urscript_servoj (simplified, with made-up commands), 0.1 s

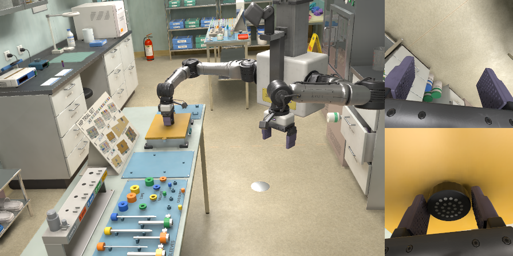R joints 83 75 -88 107 87 -86 -100, 457 -441 82, 0 0 -100, 74 68 0, 63. L joints 116 57 -104 95 105 -97 37, 525 358 264, 0 0 -100, 0 -100 0, 94. Torso joints 291. Base. Camera 1450 1110 864, -54 -73 -42, -78 62 -8
right: servoj([1.4423, 1.3088, -1.5285, 1.8722, 1.5134, -1.5019, -1.7476])
right: rq_move(83)
left: servoj([2.0325, 0.9876, -1.8200, 1.6571, 1.8327, -1.6891, 0.6536])
left: rq_move(0)
set_torso([0.291])
set_base([0.000, 0.000, 0.0000])

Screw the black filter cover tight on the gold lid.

right: servoj([1.4281, 1.3088, -1.5117, 1.8725, 1.5112, -1.5055, -2.2014])
